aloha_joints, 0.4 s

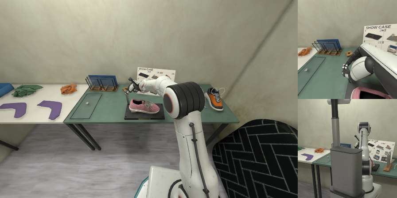R joints -27 33 90 72 22 -37, 693 482 193, -9 70 -71, 99 12 -1, 4, tips 21 49 177, 22 84 178, 9 64 89, -14 61 79, -31 60 72. Torso joints 491. Base. Camera 24 171 763, 72 12 -68, 16 -99 0
[-0.478, 0.571, 1.573, 1.254, 0.382, -0.641, 0.03, 0.021, 0.049, 0.177, 0.022, 0.084, 0.178, 0.009, 0.064, 0.089, -0.014, 0.061, 0.079, -0.031, 0.060, 0.072, 0.491, 0.000, 0.000, 0.000]

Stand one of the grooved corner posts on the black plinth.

[-0.482, 0.581, 1.579, 1.298, 0.375, -0.682, 0.00, 0.023, 0.061, 0.173, 0.023, 0.072, 0.174, 0.009, 0.064, 0.089, -0.015, 0.061, 0.079, -0.031, 0.059, 0.072, 0.491, 0.000, 0.000, 0.000]
